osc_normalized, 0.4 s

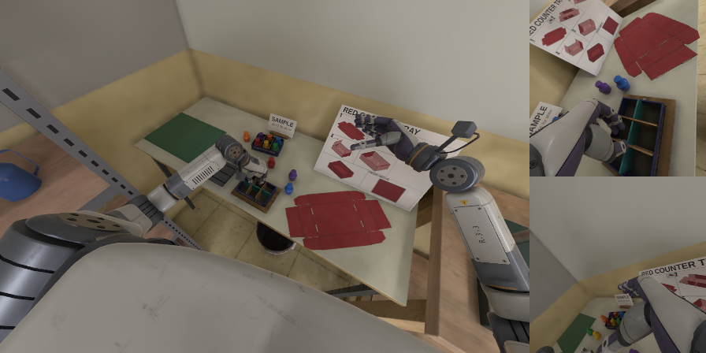R 571 -81 346, 3 96 -29, 100 -1 8, 96, tips 15 -12 123, 21 106 124, 4 106 125, -13 107 122, -28 104 102. L 494 207 56, -7 12 -99, -59 80 13, 16, tips 14 -31 125, 23 -62 125, 7 -62 125, -10 -40 66, -21 -39 59. Base. Camera 116 25 674, 55 21 -81, 35 -94 0

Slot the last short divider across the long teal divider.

[0.000, 0.000, 0.000, 0.000, 0.000, 0.000, -1.00, 0.000, 0.000, 0.000, 0.000, 0.000, 0.000, 0.000, 0.000, 0.000, 0.000, 0.000, 0.000, 0.000, 0.000, 0.000, 0.005, 0.003, 0.096, -0.015, -0.011, -0.038, 0.77, 0.006, -0.004, -0.004, 0.000, 0.000, 0.000, 0.000, 0.000, 0.000, 0.000, 0.000, 0.000, 0.000, 0.000, 0.000, 0.000, 0.000, 0.000]
